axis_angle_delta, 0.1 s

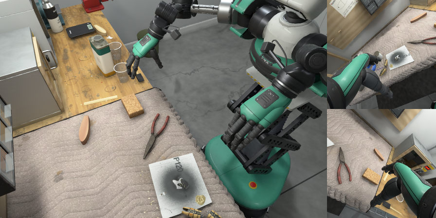R 539 -176 175, -1 0 -100, 100 1 -1, 96, tips 15 -12 123, 21 106 124, 4 106 125, -13 107 122, -28 104 102. L 436 264 248, 0 0 -100, -100 0 0, 96, tips 15 12 123, 21 -106 124, 4 -106 125, -13 -107 122, -28 -104 102. Camera 768 532 754, -25 -63 -73, -90 43 -5

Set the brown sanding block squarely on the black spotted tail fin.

right position: 3.9 -0.3 -3.2; rotation: 0.18 -0.92 0.34 0.6; thumb: 0.0 0.0 0.0; ring: 0.0 0.0 0.0
left position: -2.1 2.7 0.1; rotation: -0.04 1.00 0.02 0.2
